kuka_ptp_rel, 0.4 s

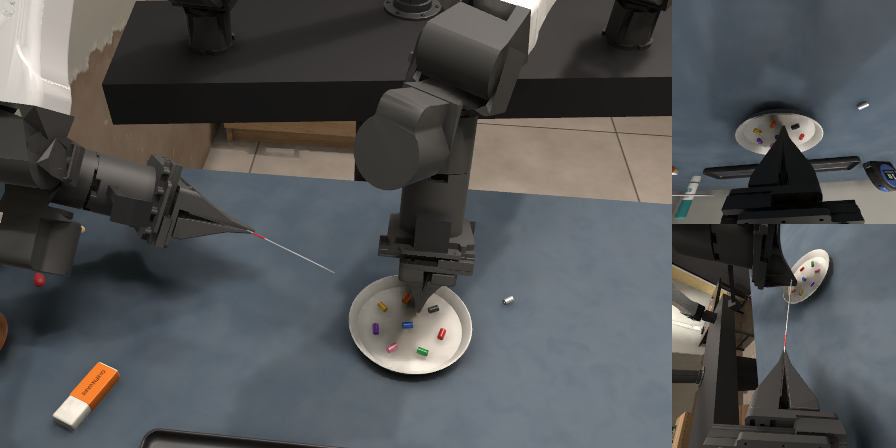R joints -14 49 88 78 37 110, 447 -229 68, -15 86 -49, 55 -34 -76, 0. L joints 41 63 46 48 103 28, 503 -54 17, 44 -8 -89, 17 99 0, 0. Camera 913 -154 525, -72 3 -70, 3 100 1

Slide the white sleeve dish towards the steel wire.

L: PTP_REL {A1 0.01, A2 -2.03, A3 4.24, A4 -3.49, A5 0.00, A6 0.05}
L: GRIP(0.6)
